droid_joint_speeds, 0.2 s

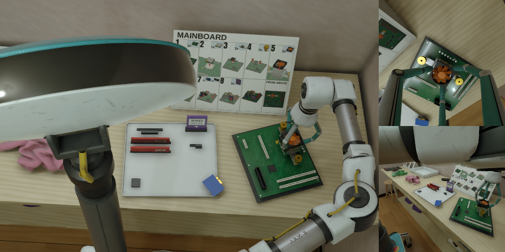R joints 114 55 -117 68 -76 83 -17, 630 -413 92, -1 0 -100, -89 -45 0, 61, tips 0 -33 199, 32 21 199, -33 21 199. Torso joints 277. Base. Camera -144 -150 1472, 48 6 -88, 17 -99 3

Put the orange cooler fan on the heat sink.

[-0.02, -0.01, 0.00, 0.00, 0.00, -0.02, 0.00, 0.74, 0.000, 0.000, 0.000, 0.000, 0.000, 0.000, 0.000, 0.000, 0.000, 0.000, 0.000, 0.000, 0.00]
